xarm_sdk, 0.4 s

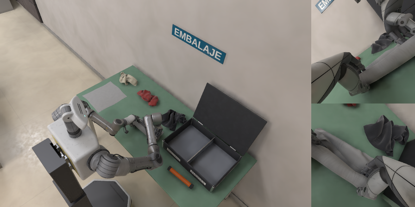R 602 -38 33, -56 -4 -83, 83 5 -56, 33, tips 15 26 134, 25 74 136, 6 75 136, -12 68 132. L 585 152 29, 41 2 -91, -91 -5 -41, 32, tips 14 -25 135, 25 -74 136, 6 -73 136, -11 -65 132. Base. Camera -128 -791 1603, 47 47 -75, 73 -69 2
right.set_servo_cartesian([601.7, -38.5, 33.1, -145.9, 0.2, 93.4])
right.set_gripper_position(267)
right.move_thumb(14.5, 25.9, 134.2)
right.move_index(24.9, 74.2, 135.9)
right.move_middle(6.4, 75.1, 136.5)
right.move_ring(-11.6, 68.3, 131.6)
left.set_servo_cartesian([584.7, 152.0, 29.2, -156.0, -0.1, -86.9])
left.set_gripper_position(264)
left.move_thumb(14.4, -25.3, 134.6)
left.move_index(25.0, -73.9, 136.1)
left.move_middle(6.2, -73.4, 136.1)
left.move_ring(-11.2, -65.4, 131.7)
base.move(0.0, 0.0, 0.0)

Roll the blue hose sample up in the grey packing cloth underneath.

right.set_servo_cartesian([603.0, -39.4, 36.4, -152.3, -0.4, 93.3])
right.set_gripper_position(330)
right.move_thumb(13.3, 20.8, 134.0)
right.move_index(25.0, 80.7, 135.5)
right.move_middle(6.6, 80.4, 135.3)
right.move_ring(-11.6, 81.1, 131.7)
left.set_servo_cartesian([588.0, 152.6, 29.6, -162.9, 0.3, -86.6])
left.set_gripper_position(141)
left.move_thumb(17.2, -50.3, 127.8)
left.move_index(23.2, -58.8, 132.4)
left.move_middle(6.2, -63.4, 133.1)
left.move_ring(-11.2, -64.8, 131.7)
base.move(-0.1, 0.0, 0.0)
